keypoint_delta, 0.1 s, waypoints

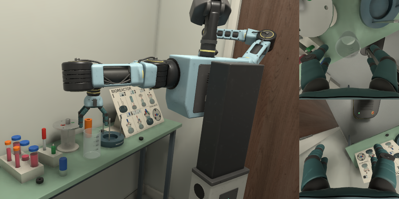R 335 136 1355, 0 100 0, -86 0 -51, 112, tips 19 -66 131, 19 66 131, -19 66 131, -19 -66 131. L -234 378 983, 1 100 0, 92 0 39, 97, tips 19 57 131, 19 -57 131, -19 -56 131, -19 57 131. Base. Camera 546, 2 24 97, 100 -8 0

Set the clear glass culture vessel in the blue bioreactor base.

R500500500501500499501500499 L501509500494499498503499501t500500500i500500500m500500500r500500500 B500499500
